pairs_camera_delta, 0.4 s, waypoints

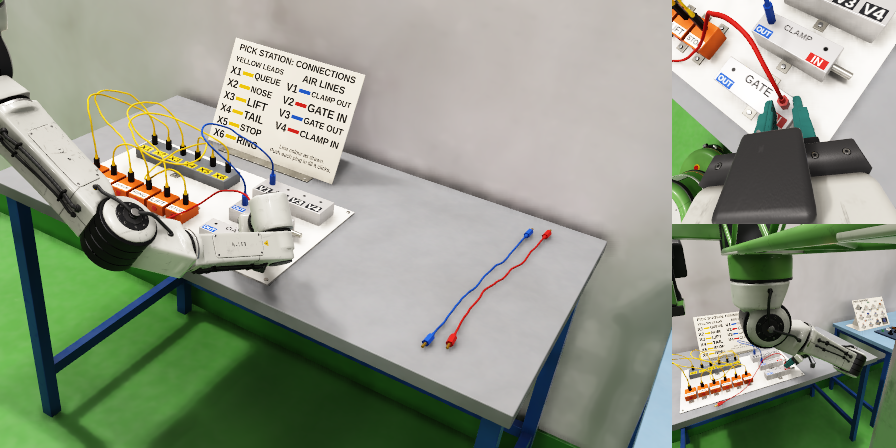R -176 26 1642, -23 21 95, 97 -5 24, 26. Base. Camera 1813, 8 -85 -53

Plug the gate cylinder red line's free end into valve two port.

position x=+11 y=-48 z=-124 rotation rx=-16.9 ry=-3.6 rz=-8.5
